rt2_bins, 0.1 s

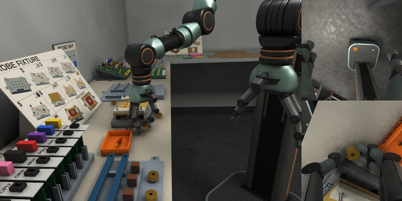R 582 -160 26, 0 0 -100, 100 -9 0, 15, tips 0 -17 145, 12 16 146, -12 16 146. L 484 183 114, 0 0 -100, 0 -100 0, 126, tips 0 75 145, 12 -74 147, -12 -74 147. Base. Camera 941 364 348, -56 -75 -35, -79 61 -5

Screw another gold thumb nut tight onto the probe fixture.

0 129 127 141 128 128 136 254 128 127 129 128 129 129 128 129 129 128 128 128 128 128 128 0 128 128 128 128 128 128 128 128 128 128 128 128
